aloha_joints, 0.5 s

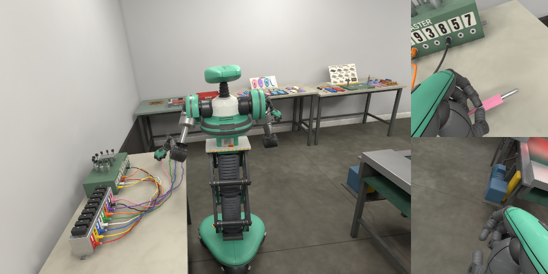R joints 3 15 15 131 -15 -114 79, 376 -407 1034, 32 9 -94, -6 -99 -12, 7, tips 18 31 106, 18 63 108, 6 43 74, -10 40 66, -22 39 60. L joints -44 15 28 124 -10 -73 107, 196 522 854, 32 9 -94, 28 -96 1, 0, tips 18 -38 106, 19 -55 107, 7 -44 63, -10 -41 57, -22 -41 52. Torso joints 372. Base. Camera -1492 62 1766, 91 5 -40, 1 -100 -9
[-0.767, 0.257, 0.493, 2.164, -0.173, -1.277, 1.862, 0.00, 0.018, -0.038, 0.106, 0.019, -0.055, 0.107, 0.007, -0.044, 0.063, -0.010, -0.041, 0.057, -0.022, -0.041, 0.052, 0.050, 0.255, 0.258, 2.282, -0.262, -1.994, 1.378, 0.08, 0.018, 0.031, 0.106, 0.018, 0.063, 0.108, 0.006, 0.043, 0.074, -0.010, 0.040, 0.066, -0.022, 0.039, 0.060, 0.372, 0.000, 0.000, 0.000]

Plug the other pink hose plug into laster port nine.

[-0.761, 0.257, 0.514, 2.188, -0.159, -1.316, 1.854, 0.01, 0.019, -0.051, 0.099, 0.022, -0.042, 0.100, 0.007, -0.045, 0.062, -0.011, -0.043, 0.056, -0.021, -0.041, 0.052, 0.049, 0.255, 0.258, 2.281, -0.262, -1.993, 1.378, 0.08, 0.018, 0.031, 0.107, 0.018, 0.063, 0.108, 0.006, 0.043, 0.074, -0.010, 0.040, 0.065, -0.021, 0.039, 0.060, 0.372, 0.000, 0.000, 0.000]
